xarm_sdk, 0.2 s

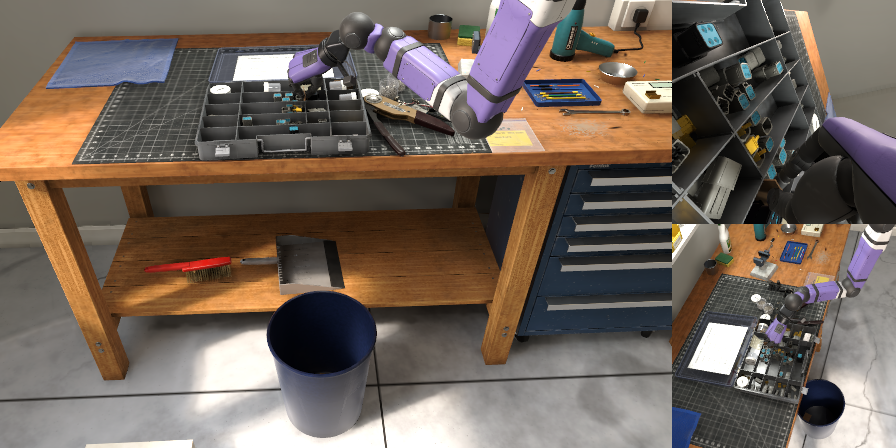R 393 -383 961, 1 -50 -87, 100 2 0, 0, tips 17 43 121, 19 54 121, 7 36 80, -8 28 66, -17 30 58. Camera 376 884 1594, -4 -77 -64, -100 5 0
arm.set_servo_cartesian([392.5, -383.3, 961.1, 179.8, 30.1, 90.9])
arm.set_gripper_position(0)
arm.move_thumb(16.6, 43.1, 121.4)
arm.move_index(19.4, 53.9, 120.6)
arm.move_middle(6.5, 35.5, 80.3)
arm.move_ring(-7.7, 28.3, 66.4)
arm.move_little(-16.8, 30.4, 57.7)

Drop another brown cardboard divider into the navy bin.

arm.set_servo_cartesian([392.5, -383.3, 973.1, 179.8, 30.1, 91.0])
arm.move_thumb(17.8, 63.5, 111.3)
arm.move_index(20.0, 36.0, 112.6)
arm.move_middle(6.5, 34.5, 76.4)
arm.move_ring(-7.7, 28.3, 63.4)
arm.move_little(-16.4, 30.7, 57.5)
